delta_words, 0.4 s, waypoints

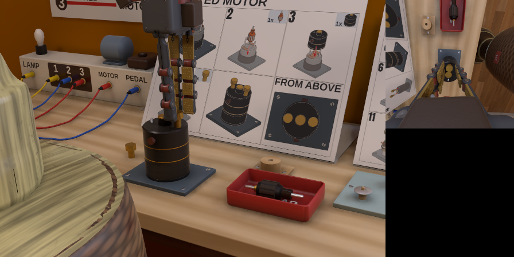R -40 276 833, 0 100 -1, -43 -1 -90, 30. Camera 411, -2 36 93, 100 5 0

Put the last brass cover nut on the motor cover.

R left 8 up 20 away 8 ccw 13 open 12
